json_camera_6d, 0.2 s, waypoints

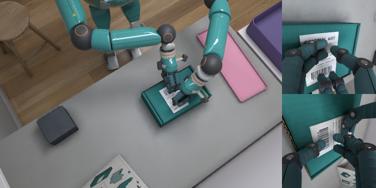R 121 -26 1089, 13 82 56, 41 47 -78, 13, tips 0 -15 145, 12 15 146, -12 15 147. L 148 34 1073, -40 57 71, -75 24 -62, 4, tips 0 11 145, 12 -11 147, -12 -9 146. Base. Camera 1948, 1 -29 -96
{"right": {"position": [0.121, -0.026, 1.089], "rotation": [0.902, -0.330, 0.278, 0.412, 0.470, -0.780], "gripper": 0.013, "thumb": [0.000, -0.015, 0.145], "index": [0.012, 0.015, 0.146], "middle": [-0.012, 0.015, 0.147]}, "left": {"position": [0.148, 0.034, 1.073], "rotation": [0.521, 0.786, -0.332, -0.751, 0.238, -0.615], "gripper": 0.004, "thumb": [0.000, 0.011, 0.145], "index": [0.012, -0.011, 0.147], "middle": [-0.012, -0.009, 0.146]}, "base": [0.000, 0.000, 0.000]}

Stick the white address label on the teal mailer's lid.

{"right": {"position": [0.123, -0.020, 1.098], "rotation": [0.902, -0.331, 0.278, 0.413, 0.469, -0.780], "gripper": 0.015, "thumb": [0.000, -0.017, 0.146], "index": [0.012, 0.015, 0.147], "middle": [-0.012, 0.015, 0.147]}, "left": {"position": [0.154, 0.039, 1.091], "rotation": [0.520, 0.789, -0.327, -0.757, 0.248, -0.605], "gripper": 0.027, "thumb": [0.000, 0.011, 0.146], "index": [0.012, -0.023, 0.151], "middle": [-0.012, -0.044, 0.152]}, "base": [0.000, 0.000, 0.000]}
